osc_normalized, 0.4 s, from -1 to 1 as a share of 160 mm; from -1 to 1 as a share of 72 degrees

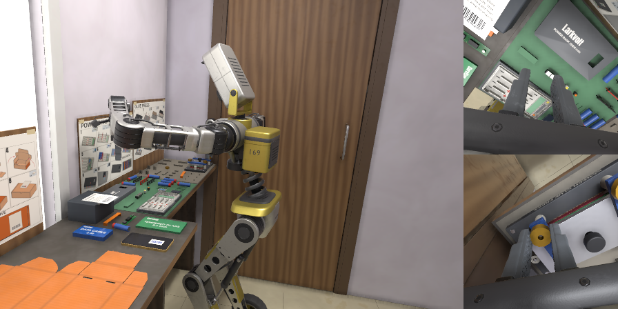R 402 -460 66, 0 0 -100, 11 99 0, 23. L 440 280 202, 0 0 -100, 64 -76 0, 27. Base. Camera -417 1194 515, 36 -90 -23, -92 -39 7

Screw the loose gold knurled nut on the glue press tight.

[-0.002, -0.001, 0.000, -0.005, 0.002, 0.380, 0.39, 0.000, 0.000, 0.000, 0.000, 0.000, 0.000, 0.51, 0.000, 0.000, 0.000]
